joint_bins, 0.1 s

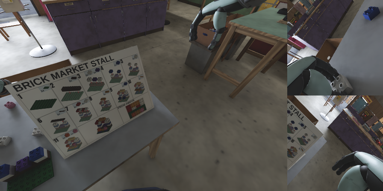R joints 89 68 -27 107 125 -120 73, 520 -197 1122, 0 0 -100, 91 42 0, 52, tips 13 7 104, 18 71 105, 3 71 105. L joints 45 57 -3 60 74 -73 17, 631 540 800, 0 0 -100, -99 -13 0, 27, tips 13 -19 104, 18 -59 105, 4 -59 105. Torso joints 164. Base. Camera 200 -6 1273, 64 -6 -76, -7 -100 2

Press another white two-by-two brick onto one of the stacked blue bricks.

128 128 128 128 128 128 128 164 128 128 128 128 128 128 128 128 128 129 131 129 133 133 121 131 36 128 127 127 128 130 127 128 129 127 128 128 128 128
